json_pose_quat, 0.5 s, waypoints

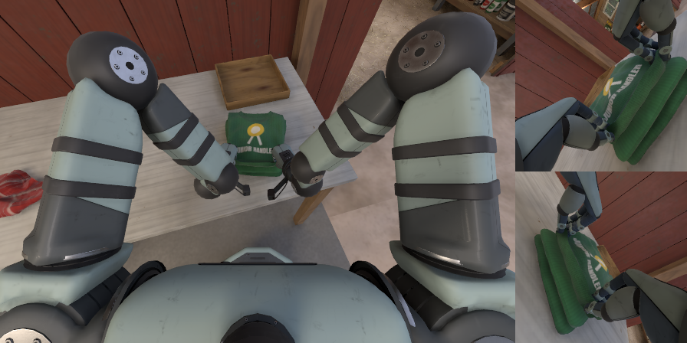R 446 -65 867, 33 1 -94, 88 36 31, 2, tips 17 28 106, 19 43 106, 4 41 105, -11 39 102. L 452 80 867, 35 0 -94, -92 18 -34, 0, tips 12 -31 105, 16 -44 106, 2 -41 106, -11 -38 102. Base. Head 0 62. Camera 119 0 1412, 47 0 -88, 0 -100 0
{"right": {"position": [0.446, -0.065, 0.867], "rotation": [0.137, 0.555, 0.815, 0.096], "gripper": 0.002, "thumb": [0.017, 0.028, 0.106], "index": [0.019, 0.043, 0.106], "middle": [0.004, 0.041, 0.105], "ring": [-0.011, 0.039, 0.102]}, "left": {"position": [0.452, 0.080, 0.867], "rotation": [0.135, -0.629, 0.758, -0.112], "gripper": 0.000, "thumb": [0.012, -0.031, 0.105], "index": [0.016, -0.044, 0.106], "middle": [0.002, -0.041, 0.106], "ring": [-0.011, -0.038, 0.102]}, "base": [0.000, 0.000, 0.000], "head": [0.001, 1.082]}

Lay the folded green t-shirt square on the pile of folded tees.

{"right": {"position": [0.442, -0.064, 0.866], "rotation": [0.140, 0.555, 0.814, 0.099], "gripper": 0.000, "thumb": [0.015, 0.052, 0.097], "index": [0.017, 0.031, 0.101], "middle": [0.003, 0.036, 0.102]}, "left": {"position": [0.448, 0.081, 0.866], "thumb": [0.015, -0.052, 0.097], "index": [0.016, -0.029, 0.100], "middle": [0.003, -0.035, 0.102], "ring": [-0.011, -0.039, 0.102]}}
